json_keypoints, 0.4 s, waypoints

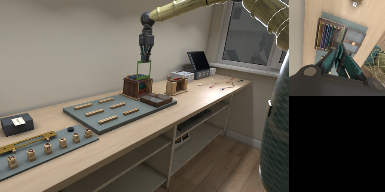R 833 -494 266, 0 0 -100, -98 21 0, 1. Camera 266 543 424, 45 -84 -32, -87 -49 7
{"arm": {"points": [832.7, -494.6, 386.0, 842.9, -496.7, 266.0, 822.3, -492.2, 266.0]}}

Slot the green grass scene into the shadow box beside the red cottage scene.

{"arm": {"points": [831.6, -493.6, 333.0, 842.2, -496.1, 213.0, 822.3, -492.0, 212.9]}}
